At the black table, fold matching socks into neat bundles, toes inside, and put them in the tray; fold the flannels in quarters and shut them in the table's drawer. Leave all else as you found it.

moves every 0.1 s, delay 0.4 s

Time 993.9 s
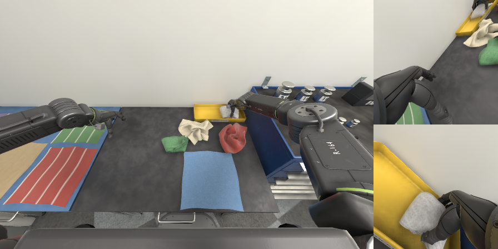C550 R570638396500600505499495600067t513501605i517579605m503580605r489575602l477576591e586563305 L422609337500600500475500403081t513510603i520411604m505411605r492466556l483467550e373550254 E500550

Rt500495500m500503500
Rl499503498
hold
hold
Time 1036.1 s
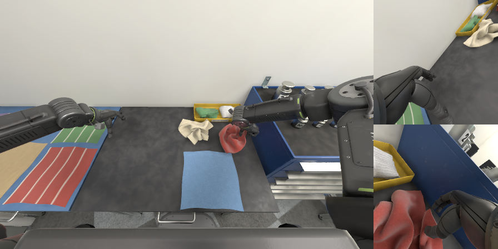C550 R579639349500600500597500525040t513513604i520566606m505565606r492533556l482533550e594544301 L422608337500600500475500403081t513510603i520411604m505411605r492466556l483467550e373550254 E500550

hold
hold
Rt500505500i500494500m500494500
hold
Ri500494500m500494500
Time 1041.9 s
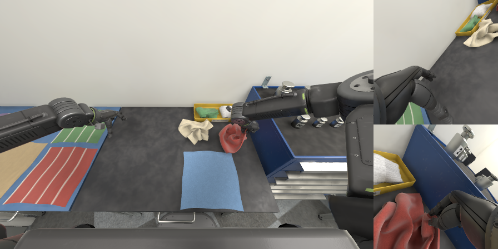C550 R575628348504600502594495535000t511530605i521539605m504541606r491536547l482535543e594537299 L422608337500600500475500403081t513510603i520411604m505411605r492466556l483467550e373550254 E500550

R484465499504478493500
R482466498505477493500
R481468496505478494500
R481470495506478494500
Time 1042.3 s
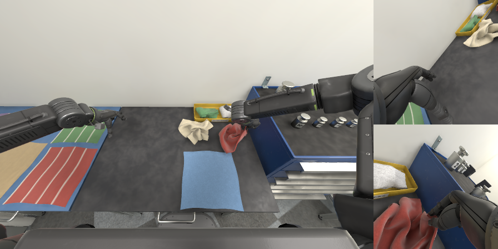C550 R572619348509599506586489549000t512530605i521540605m504541606r491536547l482535543e595530297 L422608337500600500475500403081t513510603i520411604m505411605r492466556l483467550e373550254 E500550

R481473494506480495500
R481476494506481495500e499484492
R483480494505483496500m500491495e498486493
R485484494504485497500
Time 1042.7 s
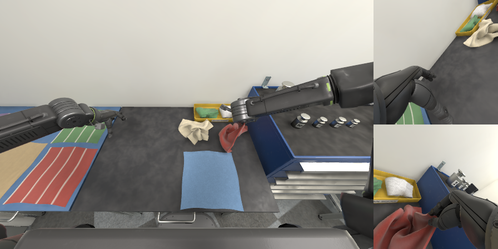C550 R565607348515598516568479570000t512530605i521540605m504541606r491536547l482535543e595523294 L422608338500600500475500403081t513510603i520411604m505411605r492466556l483467550e374550254 E500550

R490489495503490498500
hold
hold
hold
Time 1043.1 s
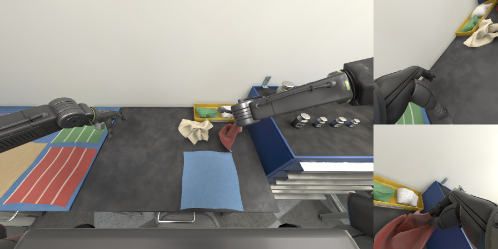C550 R559599347516596525551471581000t513530605i522540605m506541606r491536547l482535543e595518291 L422608338500600500475500403081t513510603i520411604m505411605r492466556l483467550e374550255 E500550

hold
hold
hold
hold
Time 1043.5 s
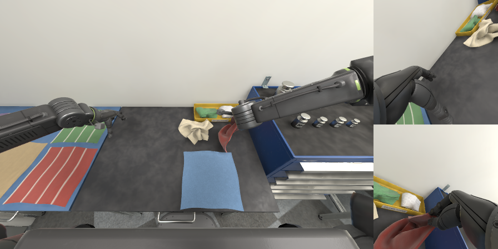C550 R558598346515595527547469583000t513530605i522540605m507541606r491536547l482535543e595517291 L422608338500600500475500403081t513510603i520411604m505411605r492466556l483467550e373550255 E500550

R501498499 L501498499
R501494499e499494501 L501493499e500496501
R501486499e499486501 L501486499e500488501
R501477499e499478501 L500477499e500479501
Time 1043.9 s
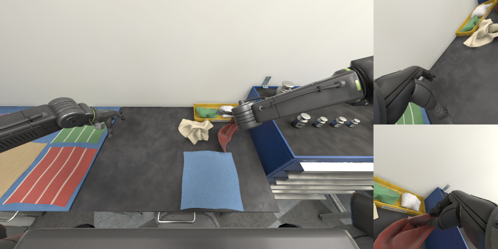C550 R558598346515595527547469583000t513530605i522540605m507541606r491536547l482535543e596517291 L422608338500600500475500403081t513510603i520411604m505411605r492466556l483467550e373550255 E500550

R501470499e500472500 L500470499e500473501
R501465499e500469498 L500464499e500470500
R500466499e500470499 L501466499e500471501
R500469499e500472500 L501469498e500471501
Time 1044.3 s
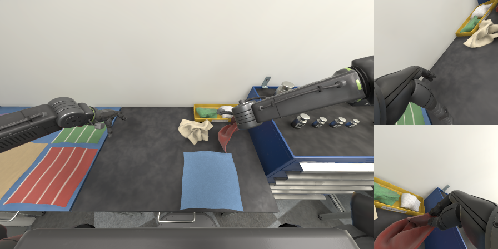C550 R558598346515595527547469583000t513530605i522540605m507541606r491536547l482535543e596516291 L422608337500600500475500403081t513510603i520411604m505411605r492466556l483467550e373549254 E500550

R500470499e500472501 L501470499e500471501
R501470499e499471501 L501470499e500470501
R501470499e499471501 L501470499e500470502
R501470498e499471501 L501470499e500470502
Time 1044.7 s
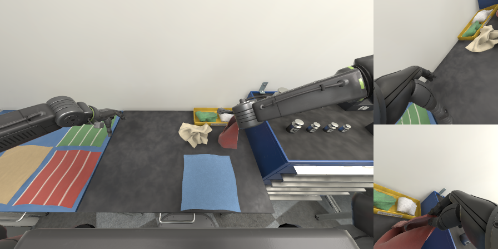C550 R558597346515595527547469583000t513530605i522540605m507541606r491536547l482535543e596515290 L422607338500600500475500403081t513510603i520411604m505411605r492466556l483467550e373549254 E500550

R501471499e499471501 L501470499e500470502
R501472499e499472502 L500471499e500471502
R501477499e497474504 L500476499e501471502
R500484499e498482504 L500484499e501479502
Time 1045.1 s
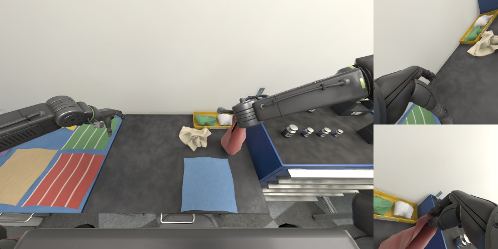C550 R558597346515595527547469583000t513530605i522540605m507541606r491536547l482535543e596517290 L422607338500600500475500403081t513510603i520411604m505411605r492466556l483467550e373550254 E500550

hold
hold
hold
hold
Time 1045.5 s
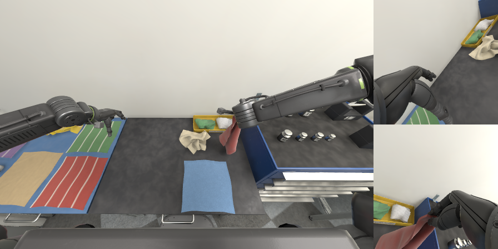C550 R558598346515595527547469583000t513530605i522540605m507541606r491536547l482535543e595516291 L422608338500600500475500403081t513510603i520411604m505411605r492466556l483467550e373549254 E500550

hold
R501499498
hold
hold
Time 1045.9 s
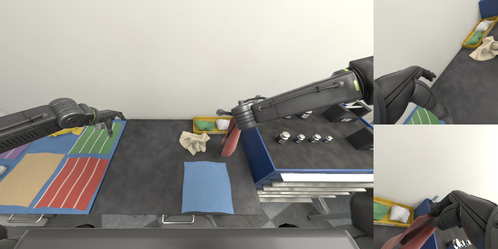C550 R558598346515595527547469583000t513530605i522540605m507541606r491536547l482535543e595518291 L422609338500600500475500403081t513510603i520411604m505411605r492466556l483467550e373550254 E500550

hold
hold
hold
L501499498
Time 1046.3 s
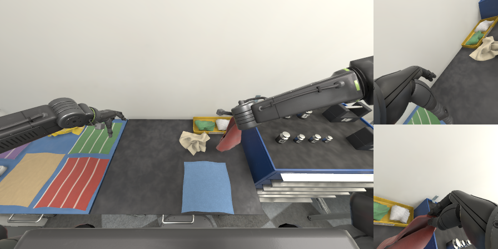C550 R558598346515595527547469583000t513530605i522540605m507541606r491536547l482535543e596518291 L422608338500600500475500403081t513510603i520411604m505411605r492466556l483467550e373550254 E500550

hold
hold
hold
hold
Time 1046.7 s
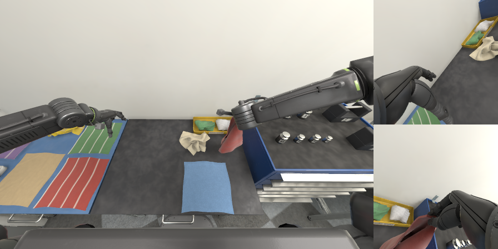C550 R558598346515595527547469583000t513530605i522540605m507541606r491536547l482535543e596518291 L422608338500600500475500403081t513510603i520411604m505411605r492466556l483467550e373550254 E500550

hold
hold
hold
hold
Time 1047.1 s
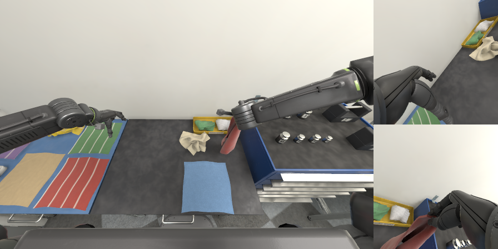C550 R558598346515595527547469583000t513530605i522540605m507541606r491536547l482535543e596518291 L422608337500600500475500403081t513510603i520411604m505411605r492466556l483467550e373550254 E500550

hold
hold
hold
hold
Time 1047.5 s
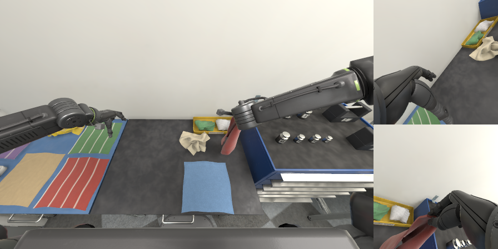C550 R558598346515595527547469583000t513530605i522540605m507541606r491536547l482535543e596518291 L422608337500600500475500403081t513510603i520411604m505411605r492466556l483467550e373550254 E500550

hold
hold
hold
hold
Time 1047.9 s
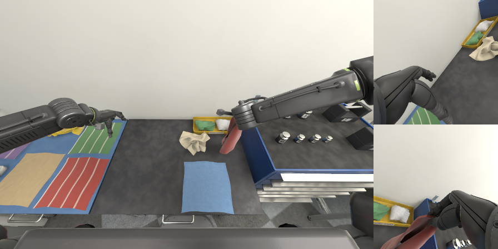C550 R558598346515595527547469583000t513530605i522540605m507541606r491536547l482535543e596518291 L422608337500600500475500403081t513510603i520411604m505411605r492466556l483467550e373550254 E500550

hold
hold
hold
hold
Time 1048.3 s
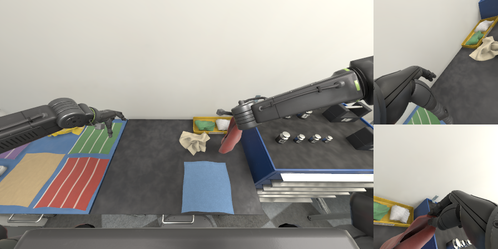C550 R558598346515595527547469583000t513530605i522540605m507541606r491536547l482535543e596518291 L422608337500600500475500403081t513510603i520411604m505411605r492466556l483467550e373550254 E500550

hold
hold
hold
hold
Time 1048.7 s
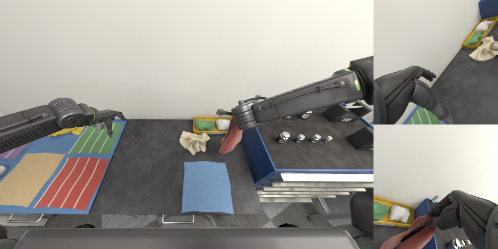C550 R558598346515595527547469583000t513530605i522540605m507541606r491536547l482535543e596518291 L422608337500600500475500403081t513510603i520411604m505411605r492466556l483467550e373550254 E500550

hold
hold
hold
hold
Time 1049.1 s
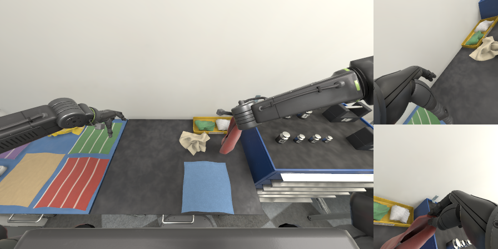C550 R558598346515595527547469583000t513530605i522540605m507541606r491536547l482535543e596518291 L422608337500600500475500403081t513510603i520411604m505411605r492466556l483467550e373550254 E500550

hold
hold
hold
R495499497500498500500 L498501498501502500500t500495501i500504501m500504500
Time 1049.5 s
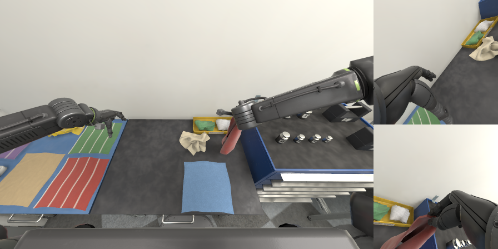C550 R558598346515595527547469583000t513530605i522540605m507541606r491536547l482535543e596518291 L422608337500600500475500403081t513510603i520411604m505411605r492466556l483467550e373550254 E500550

R490498495501496500500 L496504498502505499500t500489501i500509501m500510500
R484497493501494500500 L493507497503507498500t500487501i500512501m500512500
R480497492501493500500 L492509496504509498500i500512500m500512500
R478497492501493499500 L491509495504510497500i500510500m500511500
R476497492501492499500e486496507 L491510495505510497500t500497499i500504500m500505500
R475497492502491500500e485496507 L491510496505510497500t500498498i500504500m500504500
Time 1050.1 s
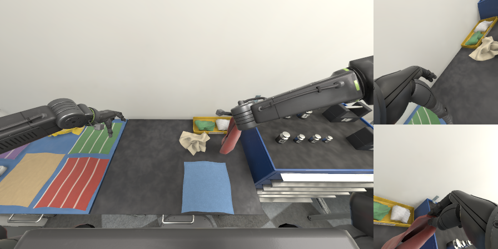C550 R555598345514595528544469584000t513530605i522540605m507540606r491536547l482535543e595517291 L421610337501600501471502404070t513502604i520420606m505419605r492466556l483467550e373551253 E500550

R473497492502490500500 L491511496505511497500t500502500i500502500m500502500
R472497491502490500500 L491511496506512497500t500496500i500506499m500505499r500500499l500500499
R471497492501490500500 L492512495506513497500i500501500m500501500r499500500
R470497492501489500500 L492513495506513497500t500494500i500501500m500501500
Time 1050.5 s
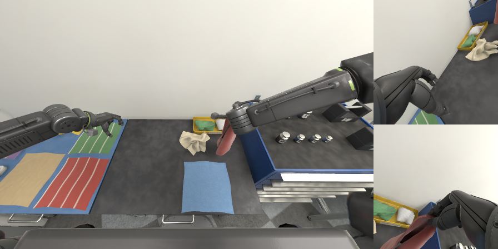C550 R548597343513594530536467587000t513530605i522540605m507540606r491536547l482535543e591516293 L418613336505600506460507409054t513495605i520428606m505428605r492466556l483467550e372552249 E500550

R469497493501489500500e481497508 L493513496506514497500t499500500i500498501m500498501
R468498493502489500500 L494513497507514497500t499500500i500499500l500500501
R466498494502488500500 L495512497507514497500m500499500
R465498495502488500500 L496513498507515496500r501500500
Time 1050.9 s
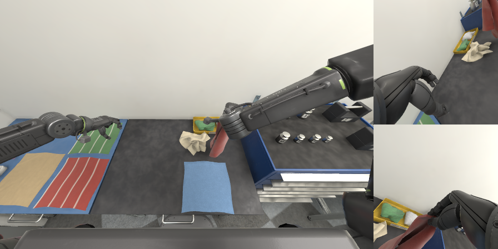C550 R539596341510594533528466590000t513530605i522540605m507540606r491536547l482535543e586516296 L416616335509599511450514415048t513492605i520432605m505431605r492466555l482467550e372553246 E500550

R465499496502488500500e478500509 L498513498506515496500
R466499498501489500500e476500508 L499512499505516495500
R465499498501490500500e475500508 L500512499504516495500
R464499499500491500500e476502508 L501512499504516494500
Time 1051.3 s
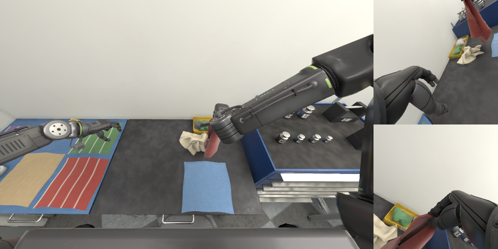C550 R527596339505593536514464592000t513530605i522540605m507540606r491536547l482535543e580515299 L414621335515598516436522426048t512491605i520431605m505430605r491466556l482467550e372554246 E500550

R464499499500491500500e476503508 L502512500504516494500
R465499499500491501500e477503507 L503511500503516494500t501500500
R466499500500491501500e477503506 L504511500503515495500e506513519
R467499500500492501500 L505511499503515495500e507516518
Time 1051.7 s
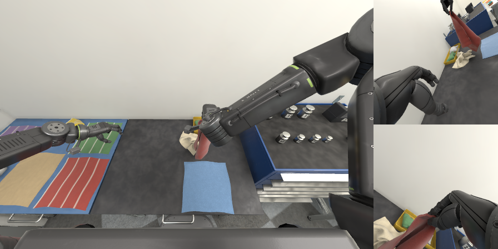C550 R516595339502593537505463593000t513530605i522540605m507540606r491536547l482535543e572515302 L413625335523596517427528438049t512491605i520431605m505430605r492466555l482467550e373556251 E500550

R467500500500492500500 L505511499503515495500e508518518
R468499500500492500500 L505510499502515495500e509517518
R469499501500492500500 L505510499502514495500e510517519
R470499502501493501500 L507509499502513495500e510517518
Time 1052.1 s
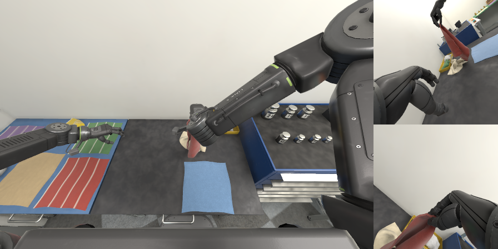C550 R504596339498593537496463593000t513530605i522540605m506540605r491536547l482535543e564516303 L414629335532593516419536453049t513491605i520431605m505430605r492466555l482467550e375560256 E500550

R471499502501493501500 L508509499502513496500e510517516
R473499502500493501500 L508508499502512496500e511517516
R475499503500494501500 L508507499502512496500e511517515
R476499503500494500500 L508506499502511496500e512516515
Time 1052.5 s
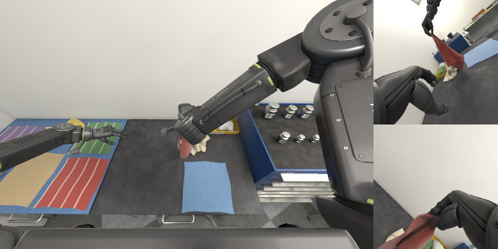C550 R494596340496593537488463592000t513530605i522540605m506540605r491536547l482535543e557517305 L416633335540591512415542468049t513491605i520431605m505430605r492466555l482467550e378565262 E500550

R478500503500495500500 L508506499502510497500e511515514
R480499503500495500500 L508505500502509497500e511514513
R483499502501496501500e494511504 L507505499501508498500e511513512
R488499501501497501500e497509504 L506503499
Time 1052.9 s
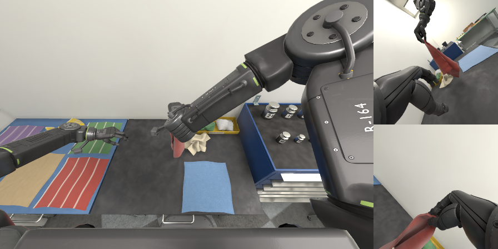C550 R483596341492593536481463591000t514530605i522540605m506540605r491536547l482535543e552518305 L419636335546588508414547482049t513491605i520431605m505430605r492466555l482467550e381570267 E500550

Re500508504
L502500499500501500500
hold
hold
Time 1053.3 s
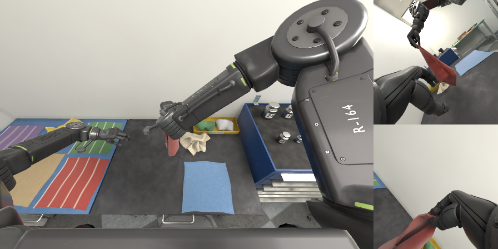C550 R477596342491593536476463590000t514530605i522540605m506540605r491536547l482535543e549520306 L421638335550587505414550491049t513491605i520431605m505430605r492466555l482467550e384574270 E500550

hold
hold
hold
hold
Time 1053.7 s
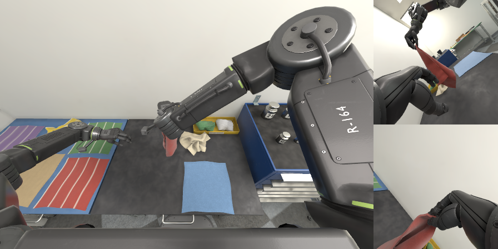C550 R476596342490593536476462589000t514530605i522540605m506540605r491536547l482535543e549521307 L421638335550587504414550492049t513491605i520431605m505430605r492466555l482467550e384575270 E500550

hold
hold
hold
hold
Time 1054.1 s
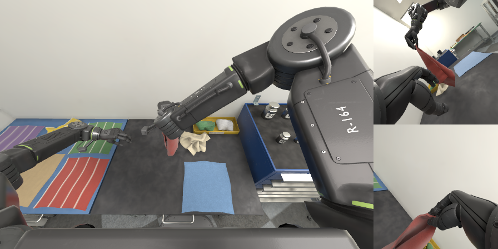C550 R476596342490593536476462589000t514530605i522540605m506540605r491536547l482535543e549521307 L421638335550587504414550492049t513491605i520431605m505430605r492466555l482467550e384575270 E500550

hold
hold
hold
hold
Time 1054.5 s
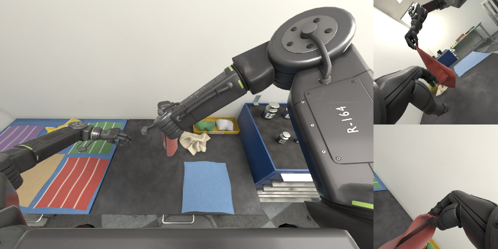C550 R476596342490593536476462589000t514530605i522540605m506540605r491536547l482535543e549521307 L421638335550587504414550492049t513491605i520431605m505430605r492466555l482467550e384575270 E500550

hold
hold
hold
hold
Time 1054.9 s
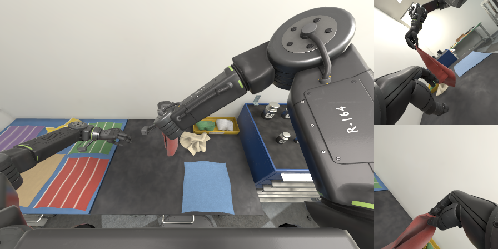C550 R476596342490593536476462589000t514530605i522540605m506540605r491536547l482535543e549521307 L421638335550587504414550492049t513491605i520431605m505430605r492466555l482467550e384575270 E500550

hold
hold
hold
hold
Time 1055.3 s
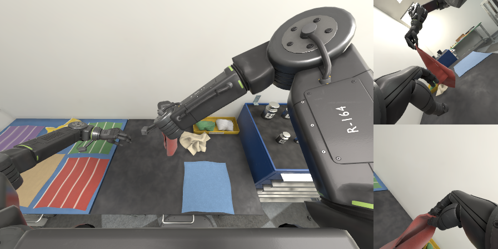C550 R476596342490593536476462589000t514530605i522540605m506540605r491536547l482535543e549521307 L421638335550587504414550492049t513491605i520431605m505430605r492466555l482467550e384575270 E500550

hold
hold
hold
hold
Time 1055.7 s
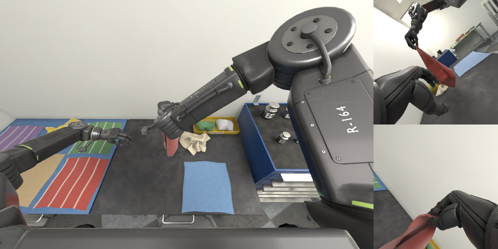C550 R476596342490593536476462589000t514530605i522540605m506540605r491536547l482535543e549521307 L421638335550587504414550492049t513491605i520431605m505430605r492466555l482467550e384575270 E500550

hold
hold
hold
hold
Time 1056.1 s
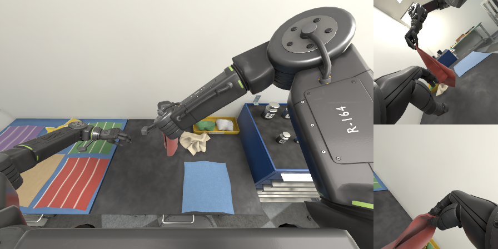C550 R476596342490593536476462589000t514530605i522540605m506540605r491536547l482535543e549521307 L421638335550587504414550492049t513491605i520431605m505430605r492466555l482467550e384575270 E500550

hold
hold
hold
hold
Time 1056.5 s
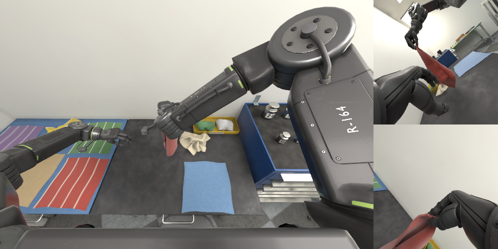C550 R476596342490593536476462589000t514530605i522540605m506540605r491536547l482535543e549521307 L421638335550587504414550492049t513491605i520431605m505430605r492466555l482467550e384575270 E500550

hold
hold
L501499498500499500500
L502499497499496500500t500496500i500505500m500505500
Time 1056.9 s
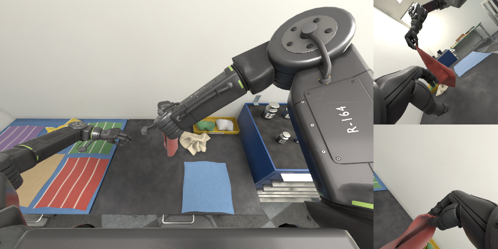C550 R476596342490593536476462589000t514530605i522540605m506540605r491536547l482535543e549521307 L421638335550587504414550492049t513491605i520431605m505430605r492466555l482467550e384575270 E500550

R501499499500501500500 L502499496497493500500
R501499499500502500500 L502499496496490500500t500496500m500505500e494501488
R501499498500503500500 L502499496495488501500t500499500i500501500m500501500e493502485
R501499498500504500500 L502500495494487501500t500493499i500503499m500503499r500500499l500500499e493503483
